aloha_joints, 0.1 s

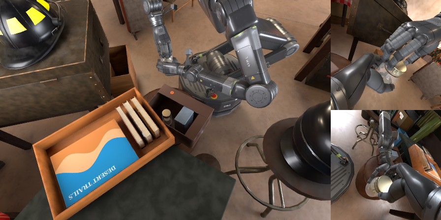R joints 123 22 -114 128 -109 33 -163, 358 54 597, 0 1 -100, -11 99 1, 53, tips 15 13 124, 21 80 125, 4 81 125, -12 74 122, -28 88 110. L joints 6 53 -37 130 20 -6 80, 361 56 540, -3 -93 -36, -100 3 0, 63, tips 15 -7 124, 21 -85 125, 3 -86 125, -12 -85 121, -27 -87 110. Torso joints 37. Camera 495 774 1226, -6 -50 -86, -97 24 -7
[0.112, 0.922, -0.637, 2.273, 0.355, -0.113, 1.403, 0.66, 0.015, -0.007, 0.124, 0.021, -0.085, 0.125, 0.003, -0.086, 0.125, -0.012, -0.085, 0.121, -0.027, -0.087, 0.110, 2.149, 0.378, -1.984, 2.231, -1.897, 0.571, -2.846, 0.55, 0.015, 0.013, 0.124, 0.021, 0.080, 0.125, 0.004, 0.081, 0.125, -0.012, 0.074, 0.122, -0.028, 0.088, 0.110, 0.037]

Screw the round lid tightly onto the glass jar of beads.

[0.111, 0.922, -0.636, 2.274, 0.355, -0.113, 1.403, 0.51, 0.018, -0.046, 0.116, 0.020, -0.063, 0.122, 0.004, -0.074, 0.123, -0.012, -0.080, 0.121, -0.027, -0.088, 0.110, 2.087, 0.395, -1.947, 2.269, -2.074, 0.660, -2.629, 0.39, 0.017, 0.050, 0.114, 0.021, 0.058, 0.120, 0.005, 0.069, 0.122, -0.011, 0.070, 0.121, -0.028, 0.088, 0.110, 0.037]
